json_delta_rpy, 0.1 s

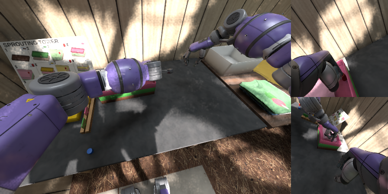R 601 -374 168, 0 -1 -100, 57 82 0, 24, tips 15 27 124, 21 66 125, 4 67 125, -12 67 121. L 641 -136 101, 34 -8 -94, -94 -6 -34, 0, tips 21 -44 80, 17 -48 125, 6 -43 75, -10 -40 67. Base. Camera 168 -16 480, 61 -13 -78, -21 -98 0

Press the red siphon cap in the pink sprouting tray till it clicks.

{"left": {"position": {"x": 0.1, "y": 0.3, "z": -0.6}, "index": {"index_x": -0.3, "index_y": -0.8, "index_z": 0.9}}}
